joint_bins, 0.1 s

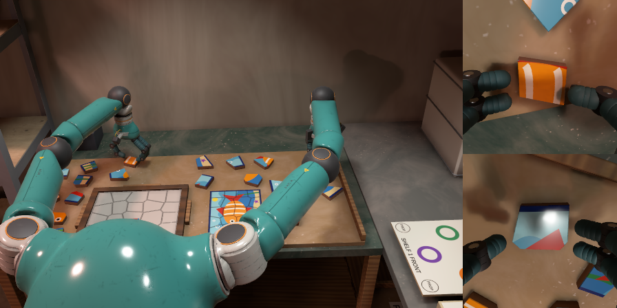R joints 119 68 -71 41 -89 97 -23, 671 -445 54, 2 0 -100, -91 -41 -2, 62, tips 0 -40 140, 12 39 140, -12 39 140. L joints 124 43 -72 42 -90 97 104, 704 183 38, 0 -1 -100, 22 98 -1, 48, tips 0 33 130, 12 -32 131, -12 -32 131. Torso joints 265. Base. Camera -572 -308 900, 83 9 -55, 9 -100 -4

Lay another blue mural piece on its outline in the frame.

126 129 128 130 128 126 129 126 128 128 128 128 128 128 128 128 128 128 128 128 128 128 128 128 97 128 128 128 128 128 128 128 128 128 128 128 128 128
